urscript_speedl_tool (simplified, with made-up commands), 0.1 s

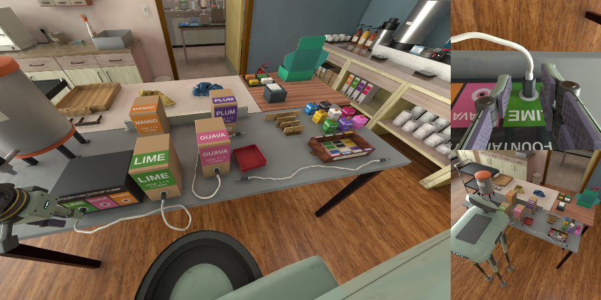R -458 455 152, -6 98 17, -98 -3 -22, 31. Base. Camera 1346, 0 74 68, 100 0 0

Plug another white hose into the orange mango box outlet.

speedl(in_tool([-0.014, -0.109, -0.170, -0.17, -0.01, 0.31]), a=5)
rq_move(189)
set_base([0.000, 0.000, 0.00])
